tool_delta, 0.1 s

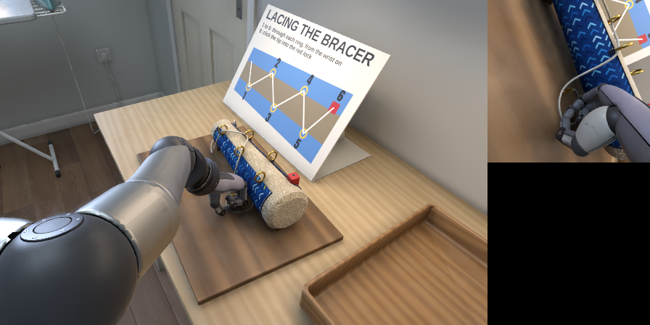R -21 498 452, 11 99 -13, 76 0 65, 0, tips 14 34 91, 16 44 92, 5 37 59, -9 34 52. Base. Camera 509, 1 63 77, 100 -1 0

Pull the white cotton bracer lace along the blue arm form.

R499493500500500500500t501505498i501496498m500500497r500500498 B500500500
